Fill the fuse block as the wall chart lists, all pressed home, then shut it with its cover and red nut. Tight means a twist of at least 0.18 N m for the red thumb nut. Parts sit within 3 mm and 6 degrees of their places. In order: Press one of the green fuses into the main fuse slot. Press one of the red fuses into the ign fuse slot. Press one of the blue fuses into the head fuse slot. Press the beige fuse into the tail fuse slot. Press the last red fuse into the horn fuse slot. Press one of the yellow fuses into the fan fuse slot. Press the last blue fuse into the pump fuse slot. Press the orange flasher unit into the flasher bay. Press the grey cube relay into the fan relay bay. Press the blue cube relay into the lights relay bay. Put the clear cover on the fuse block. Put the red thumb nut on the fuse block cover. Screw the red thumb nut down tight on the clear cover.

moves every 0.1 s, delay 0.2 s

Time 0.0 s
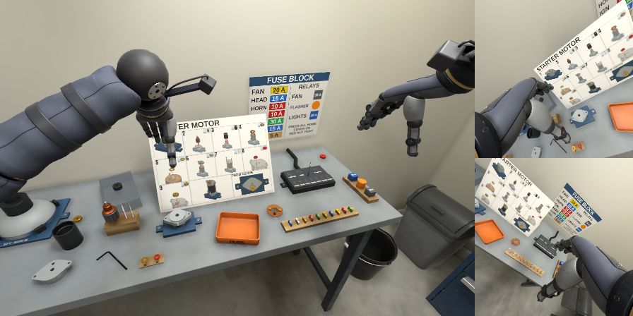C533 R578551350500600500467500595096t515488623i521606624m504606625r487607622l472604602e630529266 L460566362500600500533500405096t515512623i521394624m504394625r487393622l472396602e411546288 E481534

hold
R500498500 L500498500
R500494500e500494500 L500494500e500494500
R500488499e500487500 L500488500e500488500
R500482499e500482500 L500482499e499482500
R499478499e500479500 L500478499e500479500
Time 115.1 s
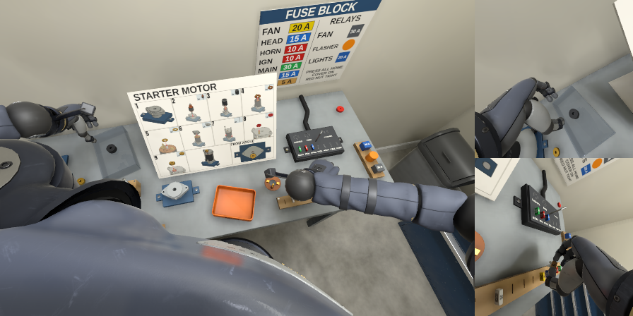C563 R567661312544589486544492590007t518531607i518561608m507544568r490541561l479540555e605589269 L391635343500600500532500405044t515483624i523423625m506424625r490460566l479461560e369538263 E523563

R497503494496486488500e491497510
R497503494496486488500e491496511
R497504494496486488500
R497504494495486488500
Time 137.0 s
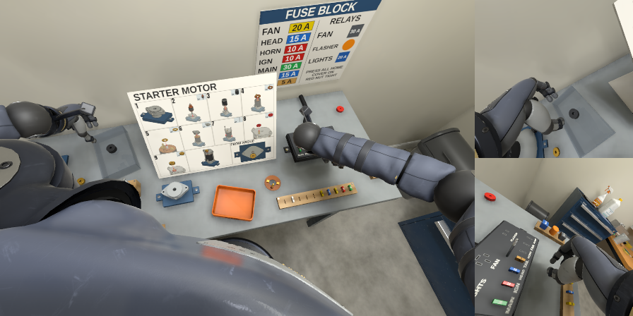C563 R578659333515599502599485507001t514537624i516560626m507544568r490541560l478540554e600585276 L391635343500600500532500405044t515483624i523423625m506424625r490460566l479461560e369538263 E523563

R517511464m500500502r500500502
R510514478t500499500l500500501
R504515492m500500501r500500501
R501511499m500500501
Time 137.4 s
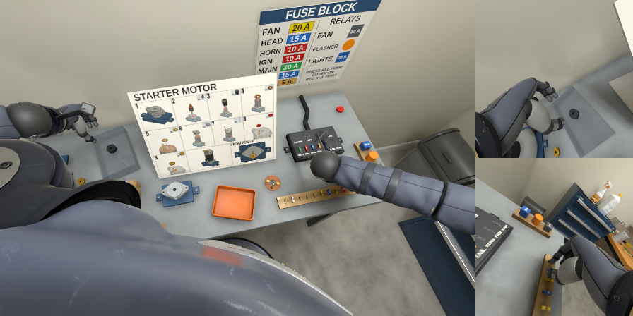C563 R588663312514599501599486508001t515535624i516559626m506543573r490540565l479539559e612586263 L391635343500600500532500405044t515483624i523423625m506424625r490460566l479461560e369538263 E523563

hold
R500501501
hold
hold
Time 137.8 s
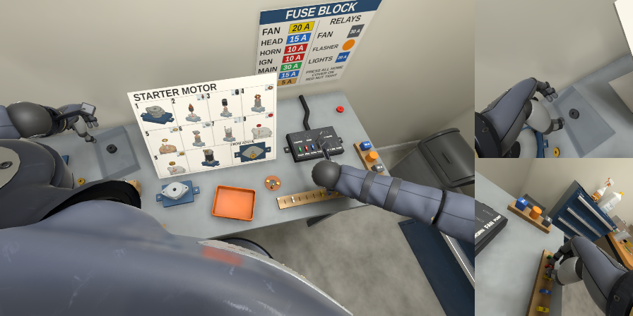C563 R589668310514599501599486507002t515534624i516559626m506543574r490540566l479539560e612588261 L391636343500600500532500405044t515483624i523423625m506424625r490460566l479461560e369538263 E523563

hold
R499500500
hold
hold
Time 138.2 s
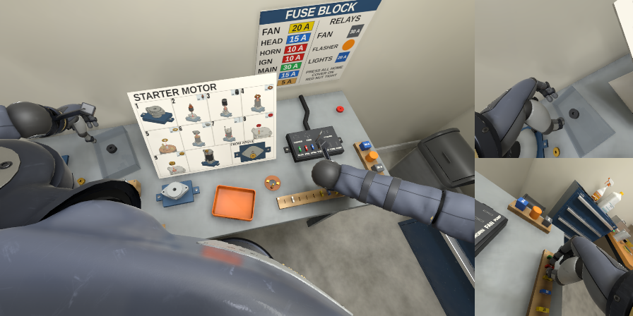C563 R589668310514599501599486507002t515534624i516559626m506543574r490540566l479539560e612588262 L391635343500600500532500405044t515483624i523423625m506424625r490460566l479461560e369538263 E523563

hold
Rt500504500i501495500
Rt500505500i501494500
Rt500505500i501493500
